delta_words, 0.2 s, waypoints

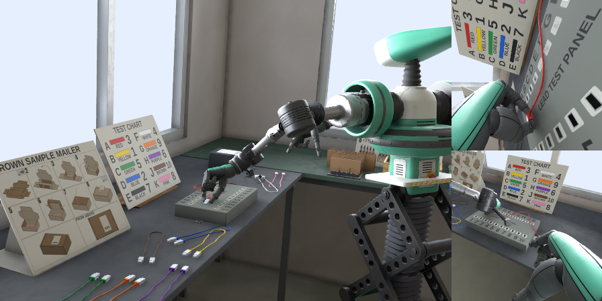R 320 437 2082, -13 87 -48, -97 -1 25, 72, tips 15 -12 123, 15 106 124, 6 44 75, -10 40 66, -21 39 60. L -25 577 1873, -26 76 -60, 94 6 -33, 1, tips 13 -35 124, 16 -59 125, 7 -44 66, -9 -41 59, -21 -40 53. Base. Camera 635, 1 21 98, 100 -6 0

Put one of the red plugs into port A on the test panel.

R right 0t500500500i500500500m500500500r500500500l500500500 L up 7 close 1t503493498i501507498m500500499r499499499l500500500 B500500500
